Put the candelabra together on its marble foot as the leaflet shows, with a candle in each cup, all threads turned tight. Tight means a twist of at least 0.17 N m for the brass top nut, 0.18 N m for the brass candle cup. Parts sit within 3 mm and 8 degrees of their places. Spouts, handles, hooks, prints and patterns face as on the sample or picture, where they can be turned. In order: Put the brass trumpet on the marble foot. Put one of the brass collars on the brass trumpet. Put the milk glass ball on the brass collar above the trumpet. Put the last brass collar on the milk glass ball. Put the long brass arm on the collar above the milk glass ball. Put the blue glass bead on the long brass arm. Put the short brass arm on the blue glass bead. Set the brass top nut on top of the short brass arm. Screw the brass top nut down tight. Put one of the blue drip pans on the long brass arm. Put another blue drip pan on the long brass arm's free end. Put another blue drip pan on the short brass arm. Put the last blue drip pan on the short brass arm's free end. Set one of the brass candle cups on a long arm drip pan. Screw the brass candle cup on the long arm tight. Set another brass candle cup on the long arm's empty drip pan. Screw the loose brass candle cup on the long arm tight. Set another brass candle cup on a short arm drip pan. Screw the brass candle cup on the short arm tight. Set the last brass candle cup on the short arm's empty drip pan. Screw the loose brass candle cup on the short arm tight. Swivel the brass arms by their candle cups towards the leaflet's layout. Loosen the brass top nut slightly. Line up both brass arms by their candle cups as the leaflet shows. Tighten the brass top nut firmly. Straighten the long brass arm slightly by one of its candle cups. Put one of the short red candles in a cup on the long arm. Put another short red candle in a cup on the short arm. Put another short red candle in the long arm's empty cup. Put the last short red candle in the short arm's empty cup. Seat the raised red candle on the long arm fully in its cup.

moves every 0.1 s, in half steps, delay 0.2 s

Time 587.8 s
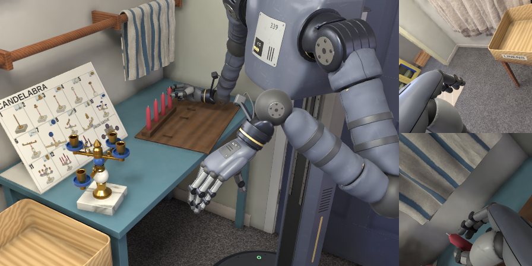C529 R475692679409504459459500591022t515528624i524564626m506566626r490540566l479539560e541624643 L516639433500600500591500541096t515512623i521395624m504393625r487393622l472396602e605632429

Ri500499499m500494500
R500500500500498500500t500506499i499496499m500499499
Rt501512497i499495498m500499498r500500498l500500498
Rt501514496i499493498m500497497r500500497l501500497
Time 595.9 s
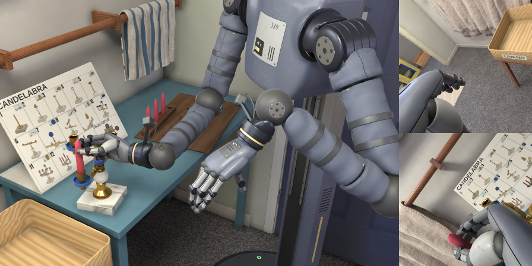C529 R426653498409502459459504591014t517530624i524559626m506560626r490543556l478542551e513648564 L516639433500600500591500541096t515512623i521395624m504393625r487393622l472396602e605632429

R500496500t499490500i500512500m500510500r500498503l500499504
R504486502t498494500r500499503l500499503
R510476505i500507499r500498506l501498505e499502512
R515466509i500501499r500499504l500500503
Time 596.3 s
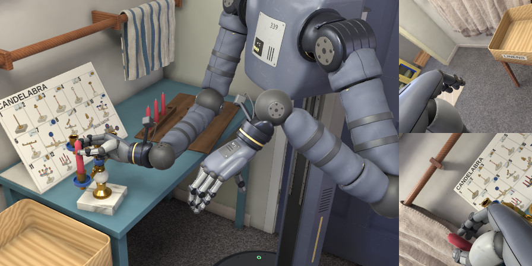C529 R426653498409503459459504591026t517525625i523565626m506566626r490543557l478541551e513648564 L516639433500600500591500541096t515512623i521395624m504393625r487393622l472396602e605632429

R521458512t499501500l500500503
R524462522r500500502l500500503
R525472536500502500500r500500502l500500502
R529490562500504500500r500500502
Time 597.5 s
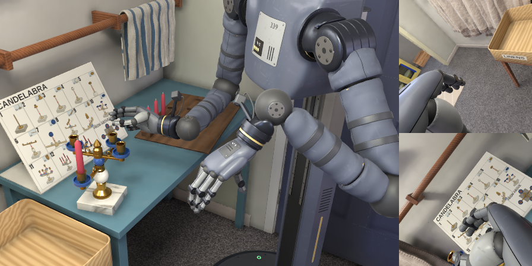C529 R442650536406503466466503594034t515522625i523571625m506572626r490540566l479539560e529650601 L516639433500600500591500541096t515512623i521395624m504393625r487393622l472396602e605632429

R533540615500518500500
R533540615502520500500e530470556
R533542613502522500500e526472548
R533542613500526500500e529476536
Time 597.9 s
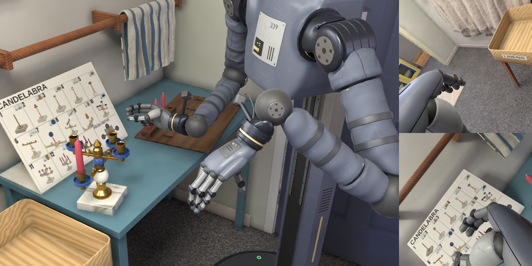C529 R451660565403503478478503597034t515522625i523571625m506572626r490540566l478539560e538644618 L516639433500600500591500541096t515512623i521395624m504393625r487393622l472396602e605632429

R533542613500528500500
R533542611502530498500
R531544611502530498500
R532550609502530500500e517492507
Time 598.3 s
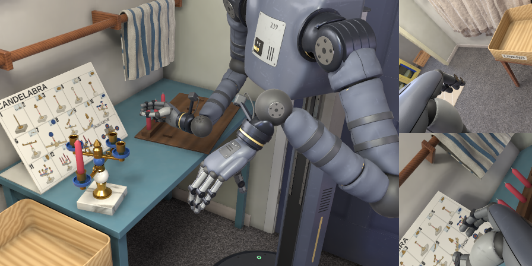C529 R458669591400503496496502600034t515522625i523571625m506572626r490540566l478539560e545638627 L516639433500600500591500541096t515512623i521395624m504393625r487393622l472396602e605632429

R530556603502528500500e512498501
R525558586500524498500e507504492
R519558566500520498500
R511548539500512500500
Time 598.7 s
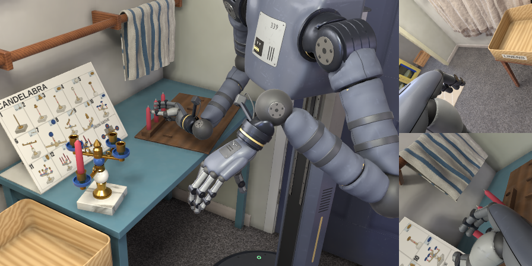C529 R465680616402503517517500598034t515522625i523571625m506572626r490540566l478539560e549636629 L516639433500600500591500541096t515512623i521395624m504393625r487393622l472396602e605632429

R505536516
R500520504498502498500
hold
hold
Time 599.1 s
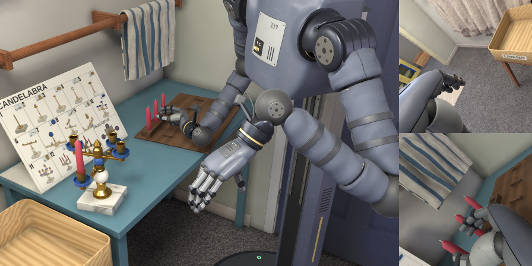C529 R468691627404503526526500596034t515522625i523571625m506572626r490540566l478539560e549638625 L516639433500600500591500541096t515512623i521395624m504393625r487393622l472396602e605632429

hold
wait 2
R500498498
hold
hold
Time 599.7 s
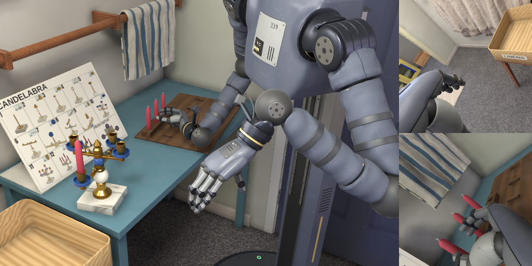C529 R468692627404504527527501596034t515522625i523571625m506572626r490540566l478539560e549639625 L516639433500600500591500541096t515512623i521395624m504393625r487393622l472396602e605632429

hold
R490500503502500500500
R479502506
R471502508
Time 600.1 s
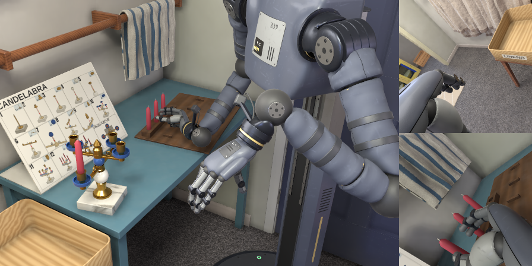C529 R468692626404504527527501596034t515522625i523571625m506572626r490540566l478539560e549638625 L516639433500600500591500541096t515512623i521395624m504393625r487393622l472396602e605632429

R467500509
R467500509
R473500508
R480500504
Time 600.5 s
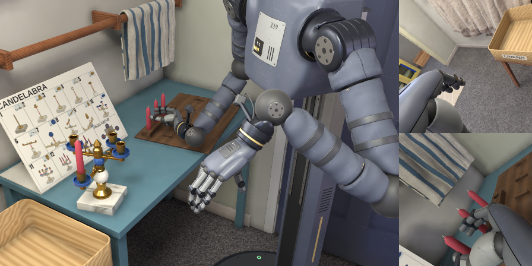C529 R461692628404503527527500596034t515522625i523571625m506572626r490540566l478539560e545639624 L516639433500600500591500541096t515512623i521395624m504393625r487393622l472396602e605632429

R486500503
hold
hold
hold
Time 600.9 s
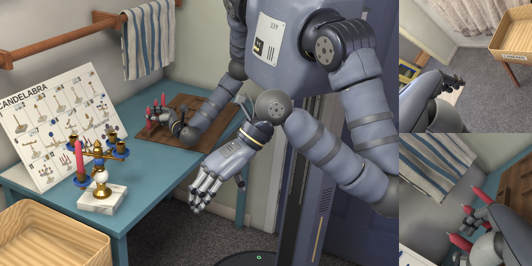C529 R457692629404503527527500596034t515522625i523571625m506572626r490540566l478539560e543640624 L516639433500600500591500541096t515512623i521395624m504393625r487393622l472396602e605632429

R500500502t500506500i500496500m500494500
R500500502500498500500
Rt500505500i500496500m500494500
R500500498500502500500t500505500i500496500m500494500
Rt500504500i500496500m500494500
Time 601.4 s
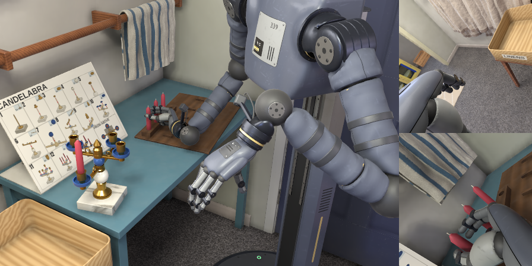C529 R457692630404504526526500596025t515527625i523568625m506566626r490540566l478539560e542640624 L516639433500600500591500541096t515512623i521395624m504393625r487393622l472396602e605632429

R500500500500502500500t500504500i500496500m500494500
Rt500505500i500496500m500494499
Rt500500499i500496500m500499499
R500500500500498500500t500500499i500495500
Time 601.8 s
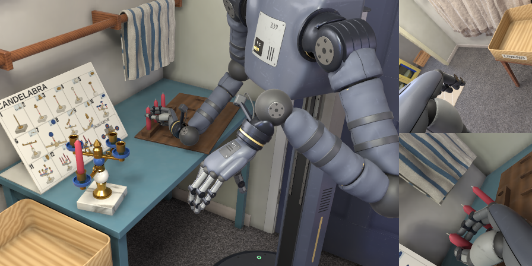C529 R457692630404504528528500596016t515531625i523563625m506561626r490540566l478539560e542640624 L516639433500600500591500541096t515512623i521395624m504393625r487393622l472396602e605632429

R500500500500496500500i500495500
R500498500500498500500t500503499i500500499m500498499e496496506
R500500500500502500500t501509498i500499499m500496499r500501499l501500499e494500502
R500500500t501513497i499498499m500495498r500500497l501500497
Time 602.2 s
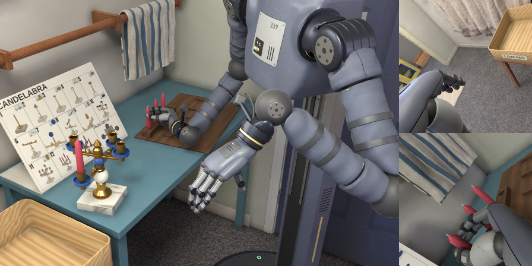C529 R457692630404504526526500596015t515529624i524559626m506561625r490540566l478539560e543640624 L516639433500600500591500541096t515512623i521395624m504393625r487393622l472396602e605632429

R500500500500502500500i499496499m500495498
Rt501510498m499494498r500500497l501500497
R500498500i499495498r500500497l501500497
R500488500500498500500r500500497
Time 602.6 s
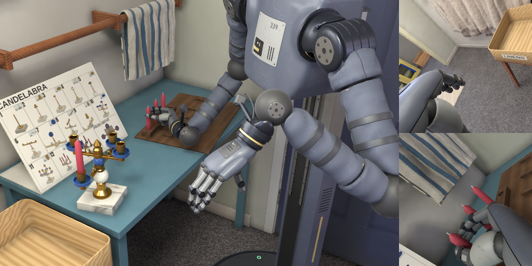C529 R457692630404504528528500596013t515532624i524560625m507560626r490540564l479539558e542640624 L516639433500600500591500541096t515512623i521395624m504393625r487393622l472396602e605632429

R500476500
R500464500t501510497r500501497l500500498
R500454498
R493442483e504482524
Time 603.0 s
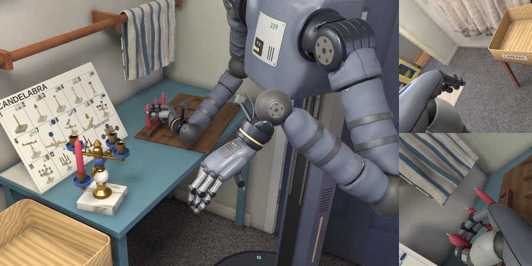C529 R457688629404504527527500596013t515532625i523560625m506560626r490540560l479539555e543639626 L516639433500600500591500541096t515512623i521395624m504393625r487393622l472396602e605632429

R487432467500498502500r500501498l500501498e496486520
R473428438500494502500
R463430413502490500500
R458434398502490500500i500496499r499501499l500501499
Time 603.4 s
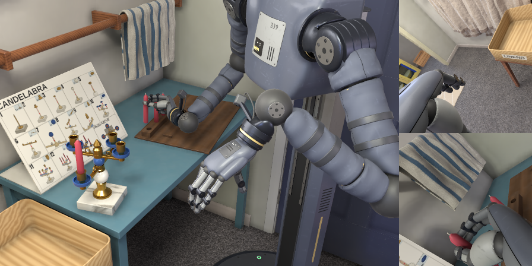C529 R455675624403504526526500597013t515532624i523560625m506560626r490541557l479540552e544635631 L516639433500600500591500541096t515512623i521395624m504393625r487393622l472396602e605632429

R454440394500490502500e461526463
R452444392500488502500e453528454
R452448392500488500500e454530446
R454450390500488500500e451530438
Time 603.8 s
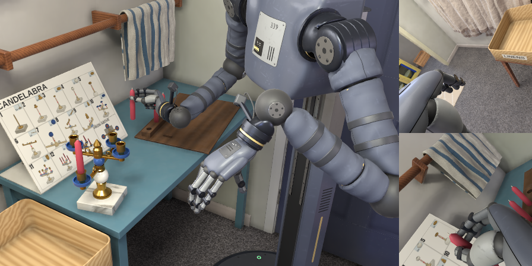C529 R445660601402503518518500598013t515532624i524560625m506560626r490542556l478541551e537640625 L516639433500600500591500541096t515512623i521395624m504393625r487393622l472396602e605632429

R455452388500488500500e449526434
R452452390502488500500e447522428
R452454390502488502500e446516424
R453456388500488502500e446510420
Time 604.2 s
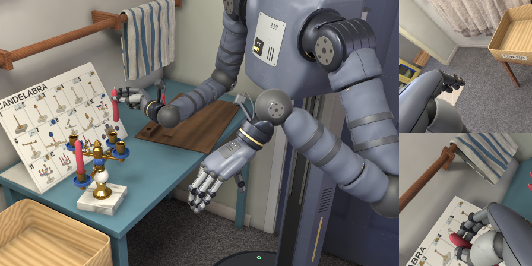C529 R435649576401504510510500599013t515532624i524560625m506560626r490542556l478541551e527646611 L516639433500600500591500541096t515512623i521395624m504393625r487393622l472396602e605632429

R453454388500488500500e446504418
R453456388500488500500e448498416
R454460390500488500500e450492416
R458468400500488500500e458486424
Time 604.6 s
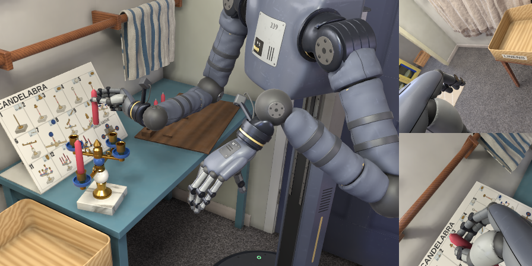C529 R424639551400503502502499600013t515532624i524560625m506560626r490542556l478541551e514649593 L516639433500600500591500541096t515512623i521395624m504393625r487393622l472396602e605632429

R464478417500490500500e467484435
R476492442500492500500e477488456
R487502465
R493504485
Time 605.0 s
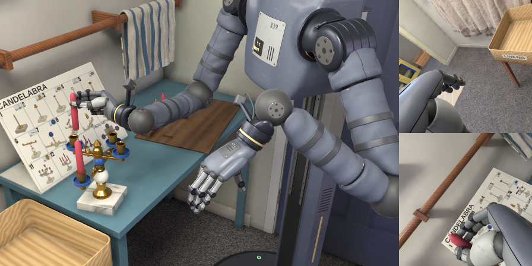C529 R416633532400503495495499600013t515532624i524560625m506560626r490542556l478541551e505646575 L516639433500600500591500541096t515512623i521395624m504393625r487393622l472396602e605632429

hold
hold
hold
hold
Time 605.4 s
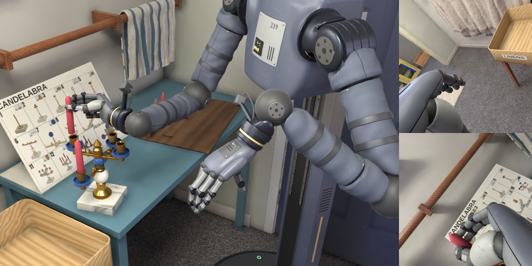C529 R414634527400503493493500600013t515532624i524560625m506560626r490542556l478541551e503645571 L516639433500600500591500541096t515512623i521395624m504393625r487393622l472396602e605632429

R502512502500498498500
R504522504502498496500
R504522504
R502518502t500510497m500494497r500501499l500501500
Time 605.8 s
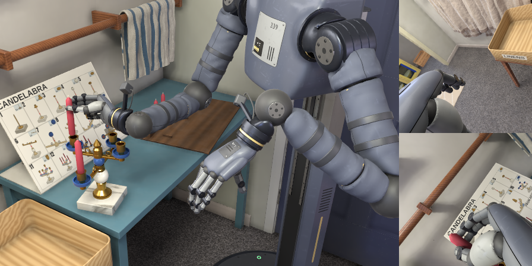C529 R414636527400504492492499600013t515532624i524560625m506560626r490542556l478541551e503645572 L516639433500600500591500541096t515512623i521395624m504393625r487393622l472396602e605632429

R500512500
hold
hold
hold
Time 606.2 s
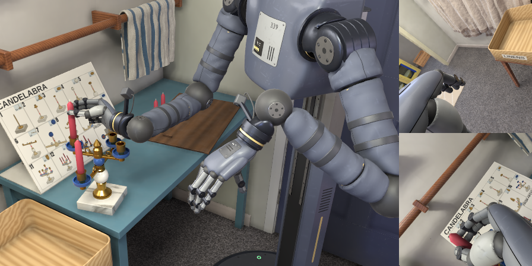C529 R414639528400504492492499600013t515532624i524560625m506560625r490543556l478542551e504646572 L516639433500600500591500541096t515512623i521395624m504393625r487393622l472396602e605632429

R500510500t500515495i498493498m500491496r500500501
R500516500t500521492i498490496m500488494
R500522500t500522492i498489496
R500528500
R498532500t498521492r500500499
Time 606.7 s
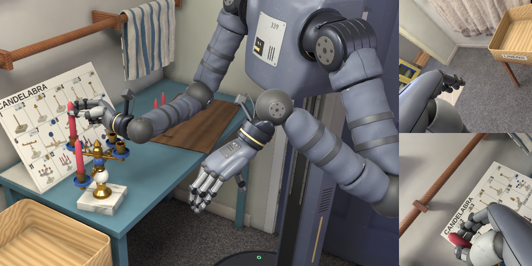C529 R415639528400503492492499600012t517533624i524560625m507560625r490543556l478542551e504646572 L516639433500600500591500541096t515512623i521395624m504393625r487393622l472396602e605632429

R496530500
R498524500
hold
hold
